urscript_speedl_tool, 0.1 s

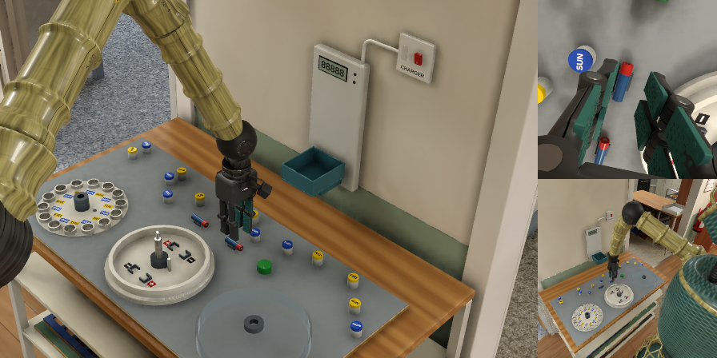R -52 1163 1449, -1 100 -1, -71 -1 -70, 28. Base. Camera 1243, 1 58 81, 100 -2 0

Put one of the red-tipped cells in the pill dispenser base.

speedl(in_tool([-0.010, -0.001, 0.010, 0.05, -0.05, 0.02]), a=5)
rq_move(191)
set_base([0.000, 0.000, 0.00])
